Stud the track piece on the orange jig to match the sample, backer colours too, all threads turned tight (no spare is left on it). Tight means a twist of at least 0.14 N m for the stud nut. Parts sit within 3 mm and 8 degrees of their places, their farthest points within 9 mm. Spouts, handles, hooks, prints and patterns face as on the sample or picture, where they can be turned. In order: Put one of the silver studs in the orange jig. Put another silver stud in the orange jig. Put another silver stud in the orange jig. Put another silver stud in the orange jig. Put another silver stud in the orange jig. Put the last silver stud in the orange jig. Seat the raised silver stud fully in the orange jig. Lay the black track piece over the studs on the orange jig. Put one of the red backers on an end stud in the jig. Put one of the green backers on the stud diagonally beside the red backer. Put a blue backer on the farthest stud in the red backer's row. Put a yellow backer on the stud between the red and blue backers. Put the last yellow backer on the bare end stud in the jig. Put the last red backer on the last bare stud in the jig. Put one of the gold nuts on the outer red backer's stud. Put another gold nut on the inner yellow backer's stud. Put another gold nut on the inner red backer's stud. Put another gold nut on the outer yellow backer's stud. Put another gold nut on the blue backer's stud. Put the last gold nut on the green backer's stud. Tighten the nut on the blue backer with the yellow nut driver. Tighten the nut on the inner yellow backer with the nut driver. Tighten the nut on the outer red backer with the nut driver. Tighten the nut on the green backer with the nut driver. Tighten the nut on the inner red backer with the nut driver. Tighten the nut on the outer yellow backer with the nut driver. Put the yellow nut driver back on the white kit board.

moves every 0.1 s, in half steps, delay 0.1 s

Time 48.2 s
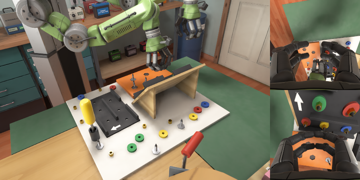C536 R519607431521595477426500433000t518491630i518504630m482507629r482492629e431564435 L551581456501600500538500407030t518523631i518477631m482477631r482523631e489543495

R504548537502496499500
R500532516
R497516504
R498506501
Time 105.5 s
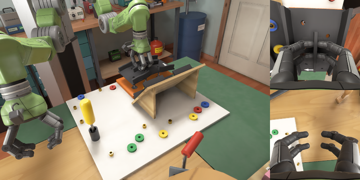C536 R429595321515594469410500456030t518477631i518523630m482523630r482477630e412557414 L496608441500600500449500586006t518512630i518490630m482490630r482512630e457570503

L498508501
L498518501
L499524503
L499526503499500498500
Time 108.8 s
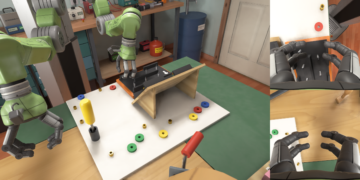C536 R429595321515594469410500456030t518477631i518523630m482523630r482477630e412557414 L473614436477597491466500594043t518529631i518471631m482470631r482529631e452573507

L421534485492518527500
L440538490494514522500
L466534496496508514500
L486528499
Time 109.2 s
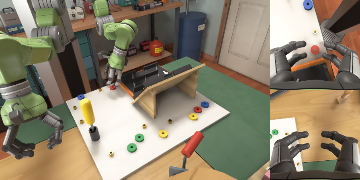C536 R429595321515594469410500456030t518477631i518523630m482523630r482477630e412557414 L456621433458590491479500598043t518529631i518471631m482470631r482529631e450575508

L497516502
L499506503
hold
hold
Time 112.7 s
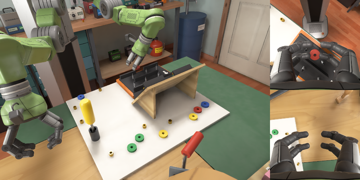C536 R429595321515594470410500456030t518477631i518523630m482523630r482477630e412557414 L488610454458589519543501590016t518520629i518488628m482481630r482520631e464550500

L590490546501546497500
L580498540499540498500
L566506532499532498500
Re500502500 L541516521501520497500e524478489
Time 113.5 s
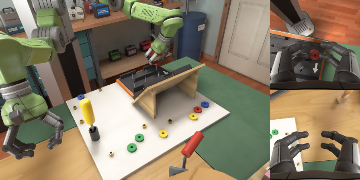C536 R429595321515594470410500456030t518477631i518523630m482523630r482477630e412558414 L512613466470589535576500565016t518520629i518488628m482481630r482520631e475541495

hold
hold
hold
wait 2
L500506500
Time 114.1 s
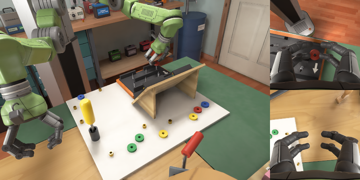C536 R429595321515594470410500456030t518477631i518523630m482523630r482477630e412558414 L512613466470589534576500565016t518520629i518488628m482481630r482520631e475541495

L502514499
L502520499
L501520502
L499522503
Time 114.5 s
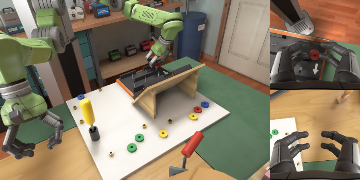C536 R429595321515594469410500456030t518477631i518523630m482523630r482477630e412558414 L513616465470589535576500565016t518520629i518488628m482481630r482520631e476542495

L499520503
L499520503
L499518503
hold
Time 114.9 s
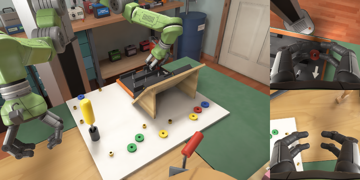C536 R429595321515594469410500456030t518477631i518523630m482523630r482477630e412558414 L513621466470589534576500565016t518520629i518488628m482480630r482520631e476545494

hold
R501498502 L499506503
hold
hold
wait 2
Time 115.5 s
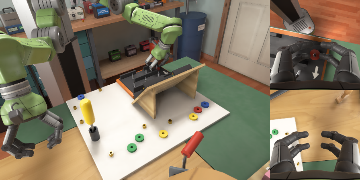C536 R429595321515594469410500456030t518477631i518523630m482523630r482477630e412558414 L513621465471590534576500566016t518520629i518488628m482480630r482520630e476545495

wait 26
R511504508t500497500i500503500m500503500r500497500 L499502503
R526508513499502498500t500494500i500506500m500507500r500493500 L499498503500500500500t500502500i500496501m500504498r500496498
R548514521497504499500t500494500i500506500m500506500r500494500 L499496503t500505501i500489502m500497499r500503499
R568520528497506499500 L499494503t500507502i500485503m500492500r500508500
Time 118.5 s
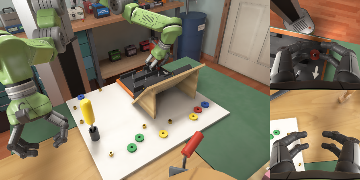C536 R433596323515594469410500457038t518473631i518527630m482527631r482473631e412558415 L513621465471590534575500566019t518521629i518486628m482480630r482520630e476545495

R581524535497506499500 L499480503m500491501r500509501
R588528538496506497500 L497466504r500506501
R589528537496506497500 L501450506497500499500i500497500
R588528538496506497500 L511444515495500496500m500499500
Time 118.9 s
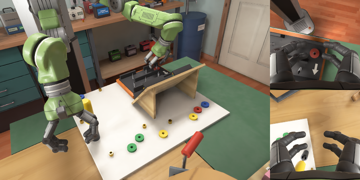C536 R451602329514593466408499461043t518470631i518529631m482529631r482471631e414561420 L513616466471590534576500565039t518528631i518473631m482472631r482528631e475543495

R589528540496508497500 L535446531487500489500
R590530542496508497500 L559452547478500480500
R586534544495506496500 L573454560473500476500
R583538545494506497500 L576454563470500475500
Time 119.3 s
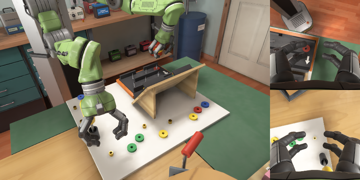C536 R470609337512592463406499466043t518470631i518530631m482529631r482471631e417564422 L522605472481596522575500566040t518528631i518472631m482472631r482528631e472540502

R579540547494506497500 L572456559473500476500
R576542547493506495500 L560462549477500479500
R564544540494506497500 L543472536484500484500
R547544531495504498500 L527482524490500490500
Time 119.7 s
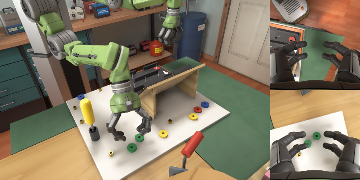C536 R486617346512590458404500471043t518470631i518530631m482529631r482471631e420566423 L537596483497600503576501566040t518528631i518472631m482472631r482528631e470542512

R525538516 L513490511494500494500
R508528507
R499514503501500497500 L498500501
R497504502
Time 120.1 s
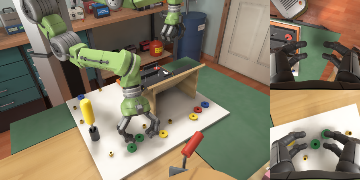C536 R491625349512589456404499472043t518470631i518530631m482529631r482471631e422567423 L540595485500600500576500566040t518528631i518472631m482472631r482528631e469543514

hold
hold
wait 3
R497500499 L497500499
hold
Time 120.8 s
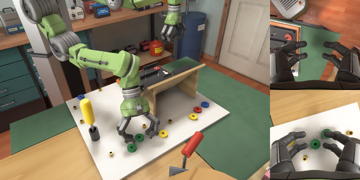C536 R491625349512589457404500472043t518470631i518530631m482529631r482471631e422568423 L540595485500600500576500566040t518528631i518472631m482472631r482528631e469543514

hold
hold
R500506500t500507500i500495500m500494500r500506500
R499514498t500513500i500489500m500489500r500511500
R497516499t500512500i500488500m500488500r500512500
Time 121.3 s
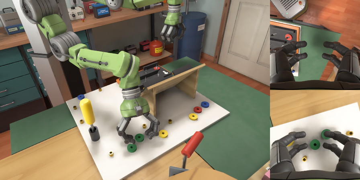C536 R491626349512589457404500472041t518472631i518529631m482528631r482472631e422568423 L540595484500600500576500566040t518528631i518472631m482472631r482528631e469543514

R497510502t500508500i500489500m500489500r500511500
R497506502t500505500i500495500m500501500r500499500
Rt500498500i500499500m500498499r500502499
Rt500493499i500498498m500495497r500505497
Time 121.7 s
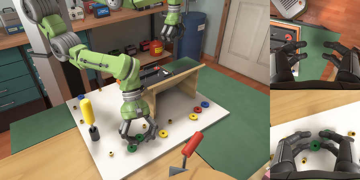C536 R491627349513589456404500472016t518484631i518516631m482521632r482479632e422568423 L540595485500600500576500566040t518528631i518472631m482472631r482528631e469543514

Rt500495498i500496497m500491497r500509497
hold
hold
hold
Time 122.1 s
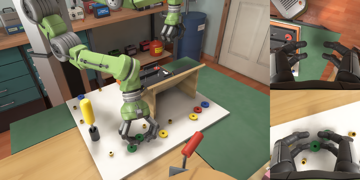C536 R491628348513589456404500472018t518479629i518513628m482521630r482479630e422568423 L540595484500600500576500566040t518528631i518472631m482472631r482528631e469543514

R497502504
R497490504
R497474504r500508497
R497448502
R497424502
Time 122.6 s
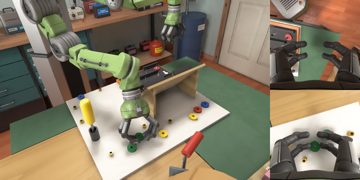C536 R491625349512589457404500472017t518480629i518512628m482520630r482480631e422568423 L540595484500600500576500566040t518528631i518472631m482472631r482528631e469543514

R498406505t500503500i500496500m500493498r500507498
R501396511t500504500r500505500
R507394521500498500500t500505502i500502503m500501503r500499503
R516400532t500500501i500503502m500502502r500498502
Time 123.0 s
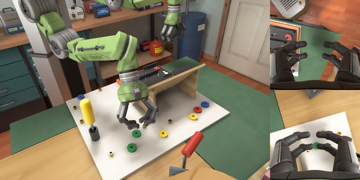C536 R491607350513589456404500472012t518482629i518510628m482511628r482488628e422564423 L540595484500600500576500566040t518528631i518472631m482472631r482528631e469543514

R525410548t500502500i500500501m500499500r500502500
R532420562t500502501i500502501m500502501r500499501
R535440579
R536460590501498502500t500501501m500502501
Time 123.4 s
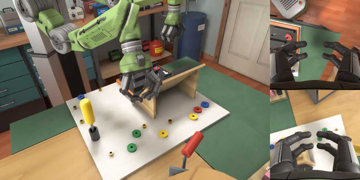C536 R496588359513589456404500471011t518485630i518512630m482512629r482488629e425559423 L540595484500600500576500566040t518528631i518472631m482472631r482528631e469543514

R534484598e505484520 Le502502499
R529506601500498500500
R524524601500496500500
R522532600
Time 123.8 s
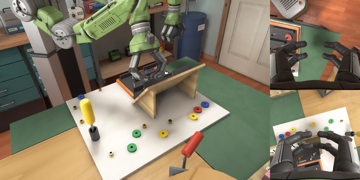C536 R503584378513589456405500470012t518486631i518514630m482514630r482487631e426556427 L540595484500600500576500566040t518528631i518472631m482472631r482528631e469543514

R521538598502496499500
R520540597
R521540596
R522538597502498499500
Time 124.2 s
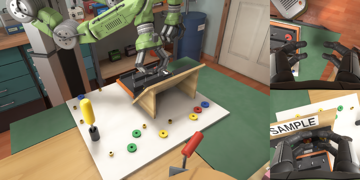C536 R508592399515589456405500468012t518486631i518514630m482514630r482487631e425559431 L540595484500600500576500566040t518528631i518472631m482472631r482528631e469543514

R522538597503496501500
R522536597
R523536595502496499500
R522538593
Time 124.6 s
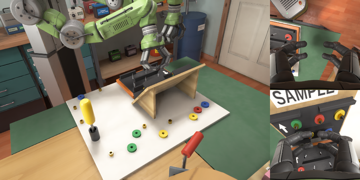C536 R513600420515589457406499467012t518486631i518514630m482514630r482487631e429560435 L540595485500600500576500566040t518528631i518472631m482472631r482528631e469543514

R520540581
R515540565502498499500
R510536538
R503528517
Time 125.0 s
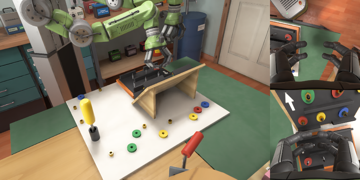C536 R518609437516589457406499465012t518486631i518514630m482514630r482487631e435561440 L540595485500600500576500566040t518528631i518472631m482472631r482528631e469543514

R497516504
hold
hold
hold
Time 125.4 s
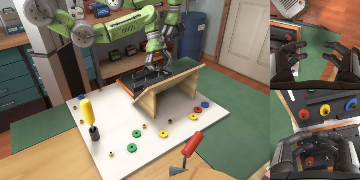C536 R518613439516589457406500465012t518486631i518514630m482514630r482487631e435562441 L540595485500600500576500566040t518528631i518472631m482472631r482528631e469543514

hold
R495494487500502500500t500495500i500506500m500505500r500494500
R491486471t500489501i500511500m500511500r500489500
R484474447503504501500t500486500i500515500m500515500r500485500
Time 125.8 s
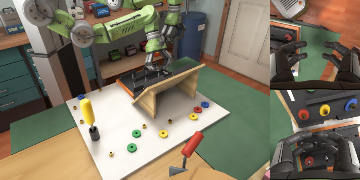C536 R518612438516589458406500465014t518485631i518515631m482515630r482486631e435562441 L540595485500600500576500566040t518528631i518472631m482472631r482528631e469543514

R478464428503508501500
R474458412504510503500
R472456405504508503500
R471454404504508503500
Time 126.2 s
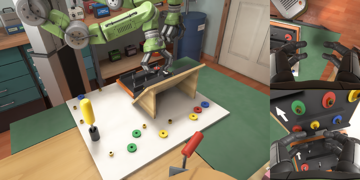C536 R514606424513590459405500469041t518471631i518529631m482529631r482471631e431561436 L540595485500600500576500566040t518528631i518472631m482472631r482528631e469543514

R471454406503510501500
R472456405503510501500
R472458405503510501500
R472456405503510501500
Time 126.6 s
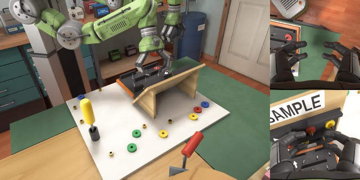C536 R508597404510592462403500475043t518471631i518529631m482529631r482471631e427559432 L540595485500600500576500566040t518528631i518472631m482472631r482528631e469543514

R471458406504510503500
R471460404504510503500
R470466402503510501500
R468480401503510501500
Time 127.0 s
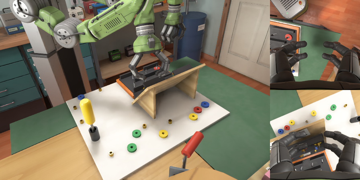C536 R503588384507593464402500482043t518471631i518529631m482529631r482471631e429556427 L540595485500600500576500566040t518528631i518472631m482472631r482528631e469543514

R464500403503512501500
R464530415503510501500
R461560430503510501500 Le500492500
R459578447503508501500
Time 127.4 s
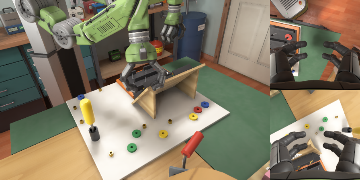C536 R496588364504594467401500490043t518471631i518529631m482529631r482471631e430555421 L540595484500600500576500566040t518528631i518472631m482472631r482528631e469543514

R460588461503508501500
R468596475502506499500
R475598484500506500500
R489592497
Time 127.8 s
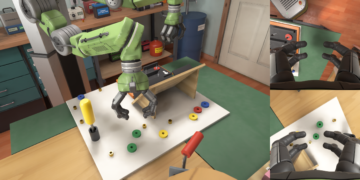C536 R488607355501595470400500495043t518471631i518530631m482529631r482471631e427561420 L540595484500600500576500566040t518528631i518472631m482472631r482528631e469542514

R500578504497504499500
R502558508
R500534504
R497518504
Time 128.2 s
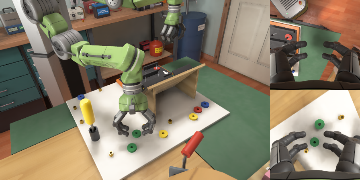C536 R487623354500595469400499498043t518471631i518530631m482529631r482471631e426565420 L540595484500600500576500566040t518528631i518472631m482472631r482528631e469542514

R499506503
hold
hold
hold
R500508500t500507500i500494500m500494500r500506500
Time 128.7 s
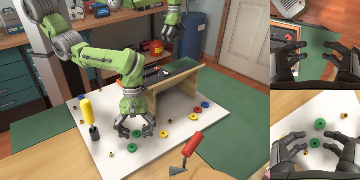C536 R487626354500595469400500498043t518471631i518530631m482529631r482471631e425566421 L540595484500600500576500566040t518528631i518472631m482472631r482528631e469542514

R501516497t500513500i500489500m500489500r500511500
R501516497t500513500i500488500m500488500r500512500
R500508500i500489500m500489500r500511500
R498504501t500504500i500495500m500501500r500499500
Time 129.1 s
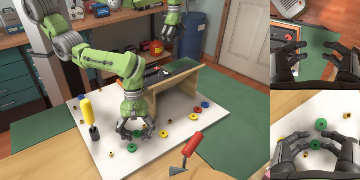C536 R488628354500595469400500498023t518482631i518521631m482522631r482479631e426566420 L540595484500600500576500566040t518528631i518472631m482472631r482528631e469542514

R497506502t500492499i500499499m500498499r500502499
Rt500493498i500498498m500494497r500505497
Rt500496498i500496497m500492497r500508497
hold
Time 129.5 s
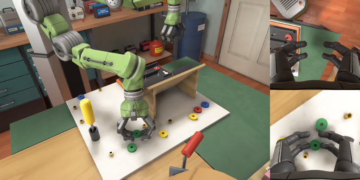C536 R488629354501595469400500498021t518479630i518516630m482522630r482479630e426566420 L540595485500600500576500566040t518528631i518472631m482472631r482528631e469542514

hold
hold
hold
R497498502
R497492502
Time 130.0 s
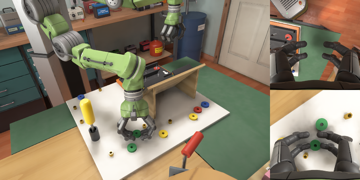C536 R488629354501595469400500498017t518480629i518512628m482521630r482480630e426566420 L540595484500600500576500566040t518528631i518472631m482472631r482528631e469542514

R497486502
R499480503
R499484503
hold
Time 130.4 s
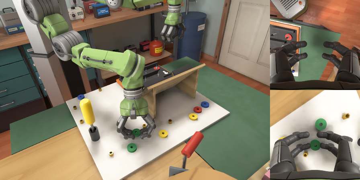C536 R488626354500595469400500498017t518480629i518512628m482521630r482480630e426566420 L540595484500600500576500566040t518528631i518472631m482472631r482528631e469542514

hold
hold
hold
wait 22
R498484501
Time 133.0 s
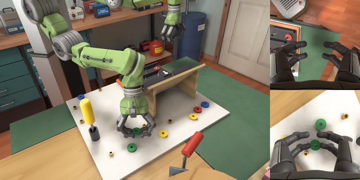C536 R488626354500595469400500498017t518480629i518512628m482521630r482480630e426566420 L540595484500600500576500566040t518528631i518472631m482472631r482528631e469542514

R494464501
R487438505
R481418511500502500500
R479404521
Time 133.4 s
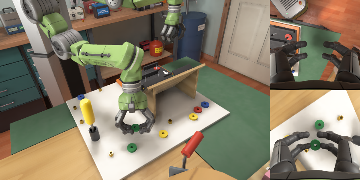C536 R487619354501595469400500498017t518480629i518512628m482521630r482480630e425565421 L540595484500600500576500566040t518528631i518472631m482472631r482528631e469542514

R483400530
R491402542501504502500
R504408553501506502500
R525428566
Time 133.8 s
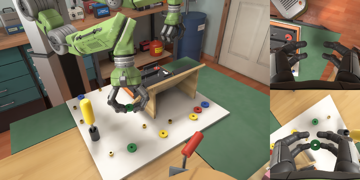C536 R483599360500595468400500500016t518480629i518512628m482521630r482480630e423560423 L540595484500600500576500566040t518528631i518472631m482472631r482528631e469542514

R544454579
R551480588
R552496593502496499500
R546508595502494499500
